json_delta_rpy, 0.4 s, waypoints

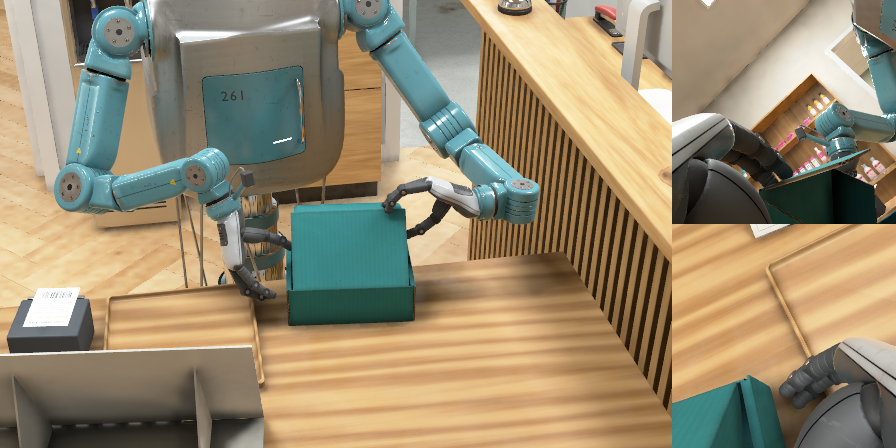R 432 -30 889, 10 80 -59, 55 -54 -64, 80, tips 15 0 125, 21 94 126, 4 95 126. L 439 200 960, -7 -84 -54, 1 54 -84, 62, tips 15 -8 124, 21 -85 126, 4 -85 125. Base. Camera 1937 -327 1913, -83 22 -52, 27 96 -1

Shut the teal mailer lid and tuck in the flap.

{"right": {"position": {"x": 38.9, "y": -19.9, "z": 28.4}, "rotation": {"roll": -0.5, "pitch": -2.1, "yaw": 1.4}, "thumb": {"thumb_x": 0.2, "thumb_y": 0.1, "thumb_z": 0.1}, "index": {"index_x": 0.0, "index_y": -0.2, "index_z": 0.0}, "middle": {"middle_x": 0.0, "middle_y": 0.1, "middle_z": 0.0}}, "left": {"position": {"x": -11.1, "y": 2.3, "z": -18.2}, "rotation": {"roll": -1.8, "pitch": -8.9, "yaw": 0.2}, "grip": 0.62, "thumb": {"thumb_x": 0.1, "thumb_y": -0.2, "thumb_z": 0.0}, "index": {"index_x": -1.1, "index_y": 2.1, "index_z": -1.0}, "middle": {"middle_x": -0.3, "middle_y": 2.5, "middle_z": -0.5}}}
